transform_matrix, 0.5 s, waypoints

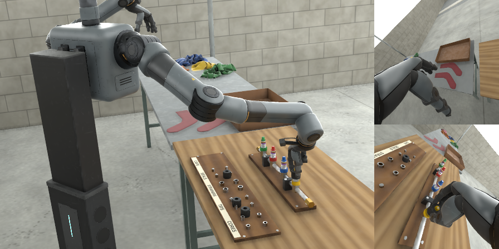R 359 -624 104, -1 -1 -100, 77 64 -2, 22, tips 16 27 123, 25 67 124, 6 65 124, -13 41 64. L 561 229 530, 0 0 -100, -100 0 0, 96, tips 17 13 122, 29 -106 123, 6 -107 125, -18 -107 121. Base. Camera -1036 -1279 841, 73 59 -34, 61 -79 -7
right matrix: -0.637 0.771 -0.012 0.359 0.771 0.637 -0.010 -0.624 0.000 -0.016 -1.000 0.104; gripper: 0.022; thumb: 0.016 0.027 0.123; index: 0.025 0.067 0.124; middle: 0.006 0.065 0.124; ring: -0.013 0.041 0.064
left matrix: 0.000 -1.000 -0.002 0.561 -1.000 0.000 0.000 0.229 0.000 0.002 -1.000 0.530; gripper: 0.096; thumb: 0.017 0.013 0.122; index: 0.029 -0.106 0.123; middle: 0.006 -0.107 0.125; ring: -0.018 -0.107 0.121
base: 0.000 0.000 0.000

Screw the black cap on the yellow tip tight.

right matrix: 0.176 0.984 -0.014 0.361 0.984 -0.177 -0.014 -0.623 -0.016 -0.011 -1.000 0.105; gripper: 0.008; thumb: 0.019 0.046 0.118; index: 0.024 0.057 0.121; middle: 0.006 0.054 0.120; ring: -0.013 0.041 0.059
left matrix: 0.000 -1.000 -0.001 0.560 -1.000 0.000 0.000 0.230 0.000 0.001 -1.000 0.531
base: 0.000 0.000 -0.001
